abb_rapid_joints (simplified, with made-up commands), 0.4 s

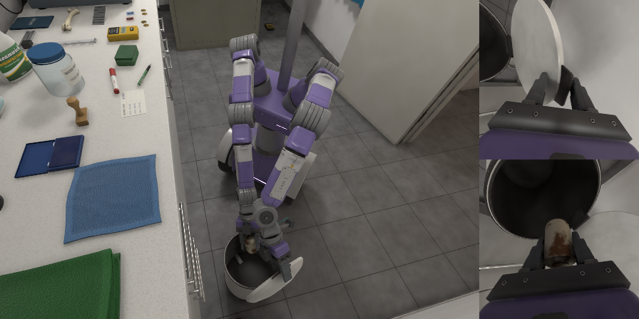R joints -23 107 -6 42 -22 1 25, 588 203 434, 49 42 -77, -36 90 25, 49. L joints 4 72 -11 62 -74 41 22, 657 347 594, 34 56 -76, 33 68 65, 46. Torso joints 15. Camera 900 301 1434, -53 -29 -80, -52 86 3
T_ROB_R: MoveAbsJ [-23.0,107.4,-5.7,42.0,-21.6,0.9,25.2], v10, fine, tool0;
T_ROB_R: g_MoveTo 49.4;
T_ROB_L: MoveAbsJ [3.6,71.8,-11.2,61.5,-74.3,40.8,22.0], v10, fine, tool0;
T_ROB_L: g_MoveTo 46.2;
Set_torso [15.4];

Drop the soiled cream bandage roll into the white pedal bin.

T_ROB_R: MoveAbsJ [-22.0,112.1,-4.5,34.8,-22.2,2.5,24.1], v80, fine, tool0;
T_ROB_R: g_MoveTo 74.4;
